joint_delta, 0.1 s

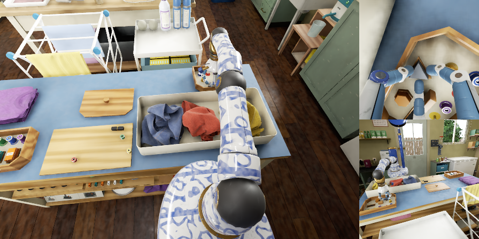R joints 12 80 17 23 -17 87 -5, 676 -97 32, -15 1 -99, 99 -1 -15, 25, tips 0 -20 146, 19 12 146, -17 10 147. Torso joints 527. Base. Camera 10 144 738, 54 -5 -84, -10 -100 0

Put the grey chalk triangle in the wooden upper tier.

R500499500499500502500504t500496500i501500501m496502500
